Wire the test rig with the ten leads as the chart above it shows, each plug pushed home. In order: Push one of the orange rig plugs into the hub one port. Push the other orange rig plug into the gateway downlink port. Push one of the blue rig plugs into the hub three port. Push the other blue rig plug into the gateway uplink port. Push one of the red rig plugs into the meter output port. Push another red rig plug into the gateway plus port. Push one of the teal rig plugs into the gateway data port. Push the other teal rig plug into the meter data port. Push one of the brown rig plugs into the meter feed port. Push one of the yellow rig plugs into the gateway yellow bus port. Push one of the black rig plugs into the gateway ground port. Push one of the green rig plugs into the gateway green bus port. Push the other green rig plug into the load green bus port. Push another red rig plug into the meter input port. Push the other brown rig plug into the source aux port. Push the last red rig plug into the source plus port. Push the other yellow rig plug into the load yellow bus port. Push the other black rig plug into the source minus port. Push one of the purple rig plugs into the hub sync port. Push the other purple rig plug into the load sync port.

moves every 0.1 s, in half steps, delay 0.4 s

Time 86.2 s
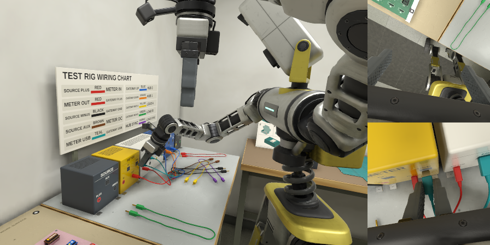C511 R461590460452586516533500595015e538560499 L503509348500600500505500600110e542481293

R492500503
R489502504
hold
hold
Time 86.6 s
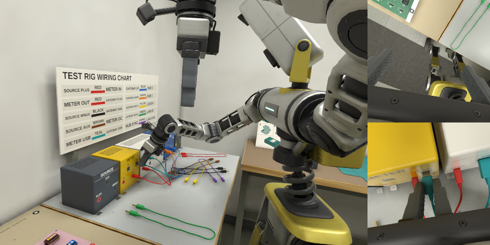C511 R460590461452586516533500594015e538560499 L504509348500600500505500600110e542481293

R497502501
hold
hold
hold
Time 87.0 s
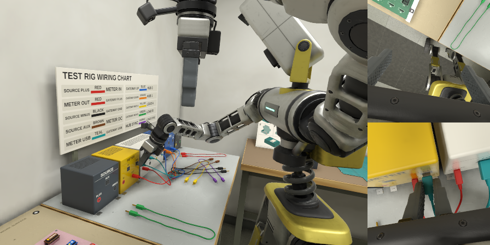C511 R460590461453586516533500594015e537560499 L504509348500600500505500600110e542481293

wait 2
R487500505
R476500509
R471502511
R473502510
R473502510
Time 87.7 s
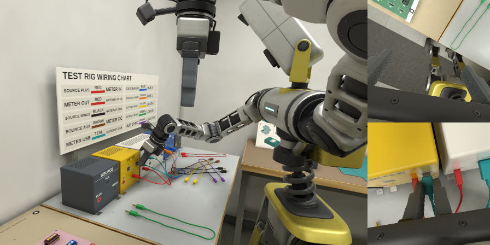C511 R460590461452586517533500594015e538560499 L504509348500600500505500600110e542481293

R476500509502500505500
R487500505
R497500501
R500500500
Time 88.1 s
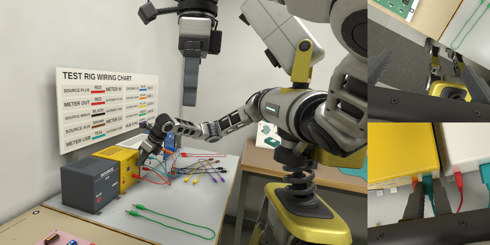C511 R458590461454588516533500595015e536559498 L504509348500600500505500600110e542481293

hold
hold
hold
hold
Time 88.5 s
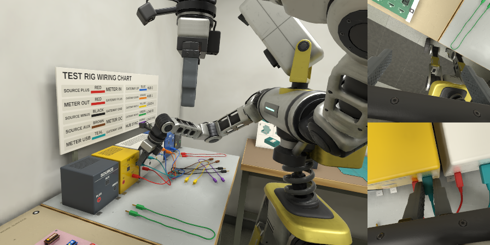C511 R458590461453587517533499595015e537560498 L503509348500600500505500600110e542481293

Re492478516
Re486456529
Re484448530
Re485448526
Re485448522
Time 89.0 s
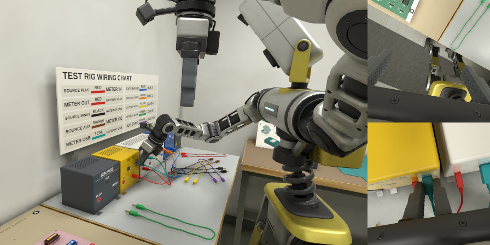C511 R458590461452586517533500595015e537560498 L503509348500600500505500600110e542481293

Re486448520
Re484448515
Re485446513
Re485446508
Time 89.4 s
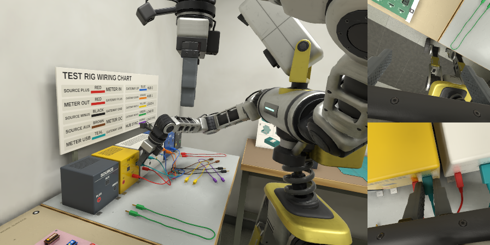C511 R458590461452586517532500595015e534550504 L503509348500600500505500600110e542481293

Re485448504
Re488450503
Re486448498
Re488456497
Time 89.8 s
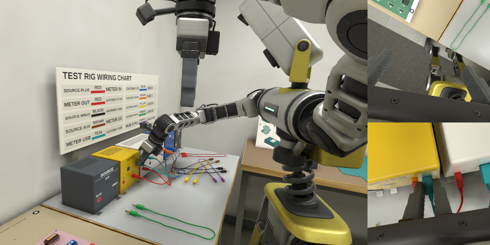C511 R458590461452586517533500595015e530538508 L503509348500600500505500600110e542481293

hold
hold
R500500500500500500510
R500500500500500500505
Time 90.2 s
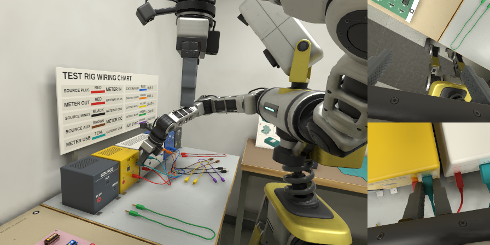C511 R458590461452586517532500595015e527527508 L503509348500600500505500600110e542480293

hold
R506484501
R516462503
R534460522500508500500
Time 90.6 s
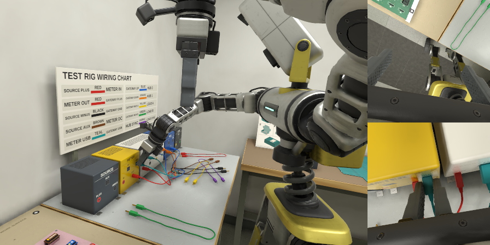C511 R458590461452586517533500595024e527524508 L503509348500600500505500600110e542481293

R554474550500518500500
R568488572500538500500
R577498585500556500500e544492538
R582504589500566500500
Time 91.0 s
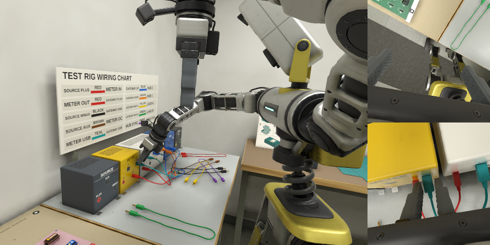C511 R460586461452586517533500595020e528523509 L503509348500600500505500600110e542481293

R584504590500568500500
R586504591501568498500
R586504591501568498500
R585504588498570499500
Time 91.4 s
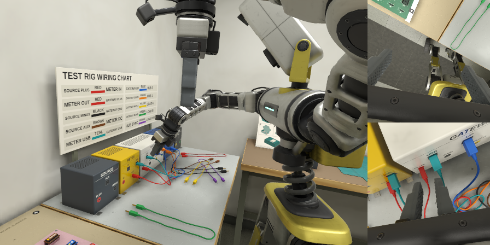C511 R474582475458586528556500583020e537521518 L503509348500600500505500600110e542481293

R586504586500570500500
R586504584501568498500
R587504583501566498500
R585504584500566500500
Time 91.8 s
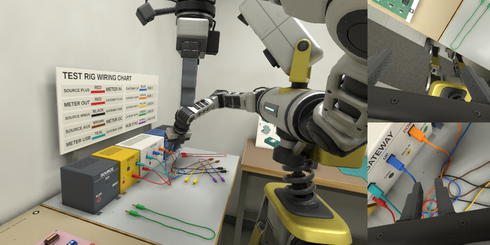C511 R492583495477586545589500545020e549521526 L503509348500600500505500600110e542481293

R585504582500568500500
R583506578500566500500
R579512572500562500500
R567522555500554500500
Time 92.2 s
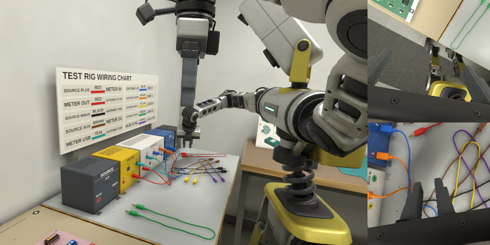C511 R511584514503586550600500494020e564521532 L503509348500600500505500600110e542481293

R554532536500546500500
R535534519500534500500
R522530506500522500500
R509520500500512500500
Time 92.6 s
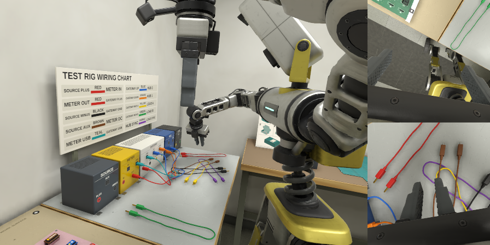C511 R529585531526587542585500447020e579518534 L503509348500600500505500600110e542481293

hold
hold
hold
R508518506
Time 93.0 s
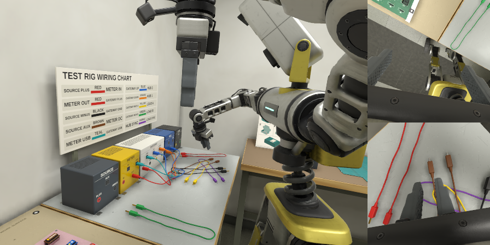C511 R538592536536587534568500426020e583518534 L503509348500600500505500600110e542481293

R517538515
R526550521
R526552521
R523546517
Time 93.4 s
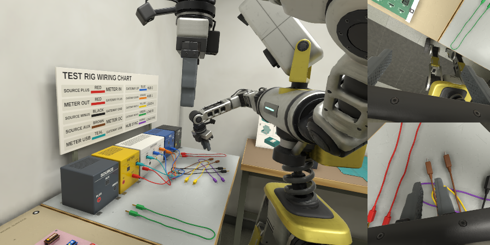C511 R538593536537587533566500425020e582518534 L503509348500600500505500600110e542481293

R516538514500500500500
R511528510
R507518508
R505508504
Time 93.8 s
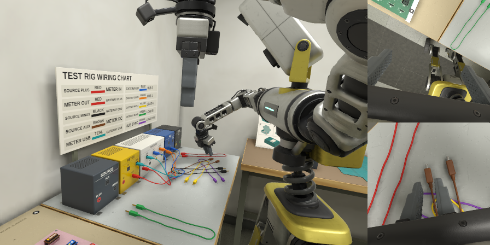C511 R543603540537587533566500425020e583518534 L503509348500600500505500600110e542481293

R502502501
hold
hold
R500500500500500500480
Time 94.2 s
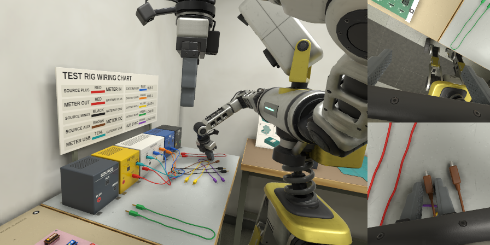C511 R546610542538587533566500425020e582519534 L503509348500600500505500600110e542481293

hold
hold
hold
R500484500
R500458500
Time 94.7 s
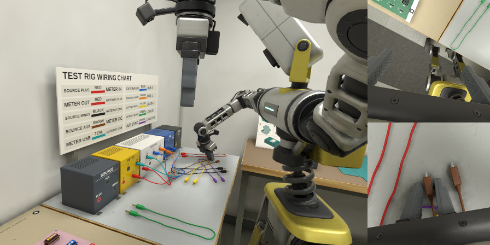C511 R546610542537587533566500425012e583519534 L503509348500600500505500600110e542481293

R500426500
R498400499e542484500
R490390493501492498500e539492496 Le497504501
R480390482502476496500
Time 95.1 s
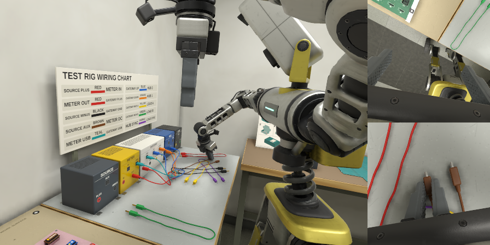C511 R546609542537587533566500425011e583519534 L503509348500600500505500600110e542481293

R468394474504458495500
R462402469507442494500
R462414469509438495500
R464428472508444497500
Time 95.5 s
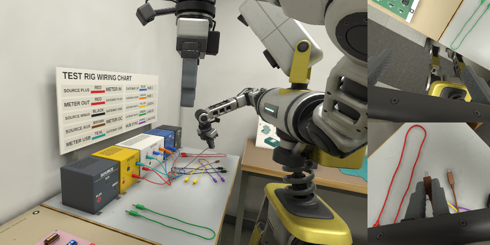C511 R544586541536587535570500428011e593515534 L503509348500600500506500600110e542481293

R470444479505458498500
R478460485504470497500
R486476491501482498500
R495490496501492498500
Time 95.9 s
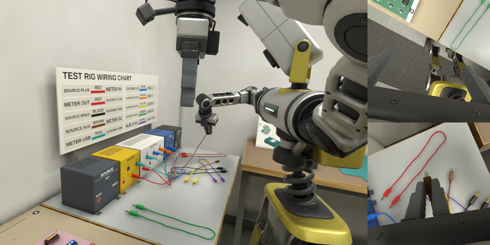C511 R538568535523584549591501458011e592515534 L503509348500600500505500600110e542481293

hold
hold
hold
R494488495501490503500
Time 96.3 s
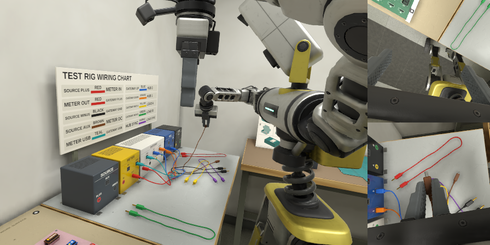C511 R533558532511582556598500481011e591515534 L503509348500600500505500600110e542481293

R486472491502480501500
R480456486504468500500
R474442479504458500500
R468424474506446501500
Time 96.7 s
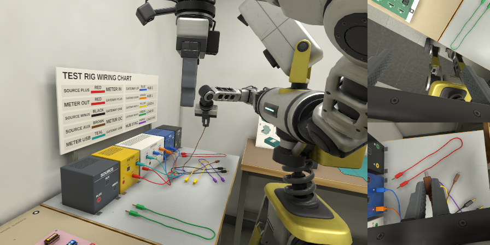C511 R533558532511582556598500482011e591515534 L503509348500600500505500600110e542481293

R463410470508438502500
R463404470508434502500
R465402471507434503500
R466402473506432505500
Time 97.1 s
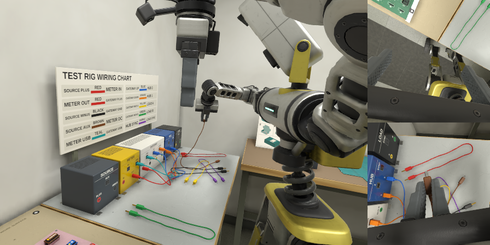C511 R528547528494580559600500510011e591514534 L503509348500600500505500600110e542481293

R470400475506432505500
R474398475506432505500
R476398476506432507500
R478398476505434509500
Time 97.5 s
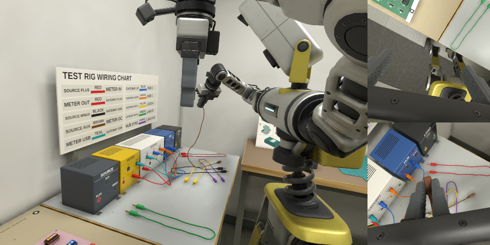C511 R520526521463577553583501556011e590514534 L503509348500600500505500600110e542481293

R481398475505434509500
R483398474503432508500
R483396474503432508500e443470495
R485396475500434509500e438460491
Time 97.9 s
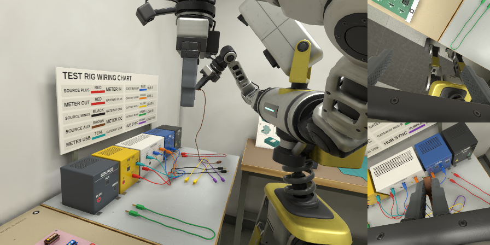C511 R515506516441573533550501587011e589513534 L503509348500600500505500600110e542481293

R488400474500436509500
R490414478499444506500
R491432481499456506500e454456481
R495450478498476504500e476462485
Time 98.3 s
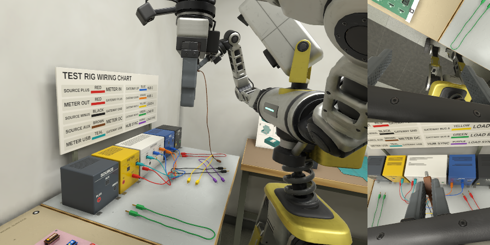C511 R511483511427569500501501600011e578509534 L503509348500600500505500600110e542481293

R497464472499492502500e490468489
R499472455e498470490
R497476435e499468488
R497482417e489470486
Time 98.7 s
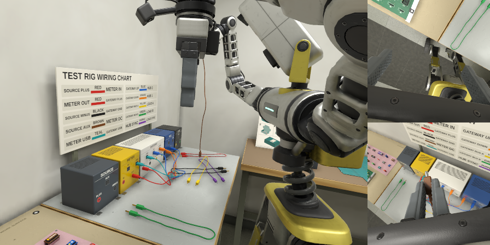C511 R509464506431565469459501591011e565498530 L503509348500600500505500600110e542481293

R496486405e482470483
R496492399e474472479
R498498395e472472476
R497506397
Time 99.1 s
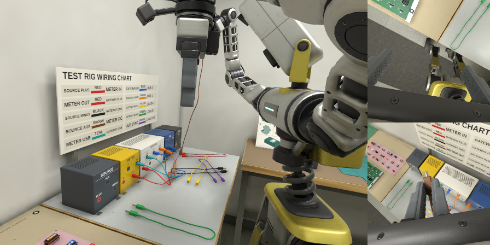C511 R508457494431564466456500590011e563490526 L503509348500600500505500600110e542481293

R497512403
R496518414
R497522426
R499526446
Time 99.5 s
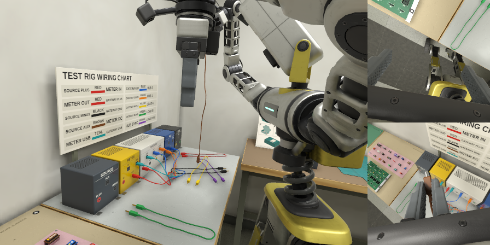C511 R508456474431564467457500590011e558485523 L503509348500600500505500600110e542481293

R500532467
R508548488
R515570505e524538533
R521594512e541554545
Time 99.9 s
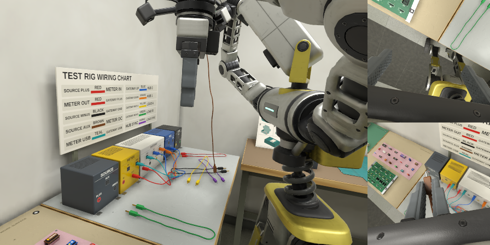C511 R507459455431564466456500590011e553481518 L503509348500600500505500600110e542481293

R525614514e544570547
R522624510
R509624509
R475614511
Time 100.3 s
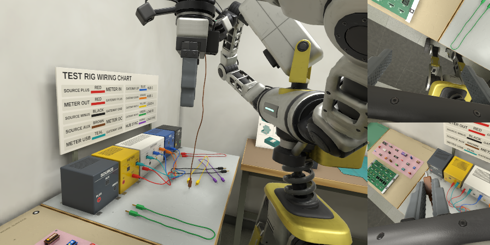C511 R509470451431564466456500590011e554485521 L503509348500600500505500600110e542481293

R441602512501502498500
R422596512503512495500
R418598506504524491500
R426606494505534489500
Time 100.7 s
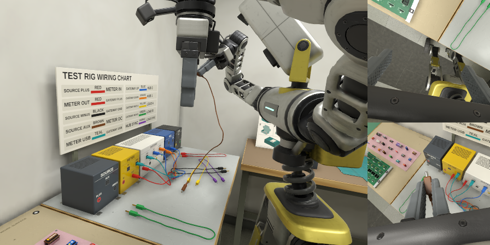C511 R512496454431564466456501590011e565501531 L503509348500600500505500600110e542481293

R440612483505538489500e412506470
R460616472503540488500
R481618465501540487500
R505618456501540487500
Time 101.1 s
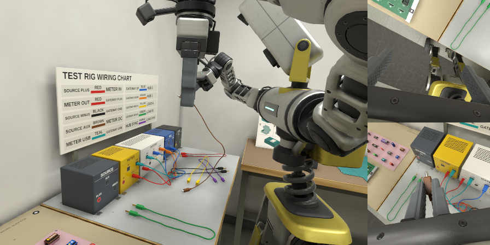C511 R498518456431567473464501593011e564508531 L503509348500600500505500600110e542481293

R519616454501538487500
R502614459500538487500e418550424
R476614467498538486500e437552431
R455614474497532488500e457556440
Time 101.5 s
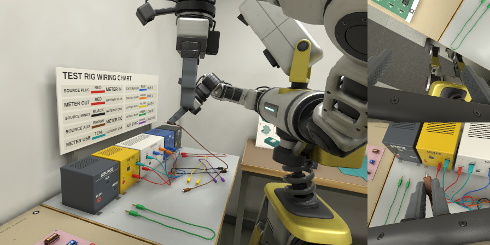C511 R489544450433574494492501600011e544512523 L503509348500600500505500600110e542481293

R440606483497526492500e473554450
R417582499497514496500e486536469
R400554515498504499500e494518484
R404528526e498506495
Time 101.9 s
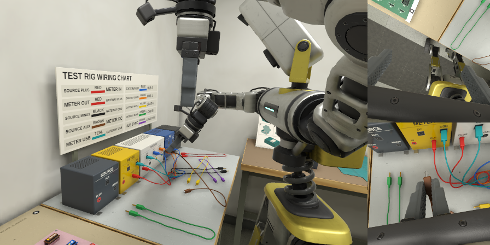C511 R489569441442581512521500598011e526523507 L503509348500600500505500600110e542481293

R419510526e497496496
R440500520
R461496513
R481498507
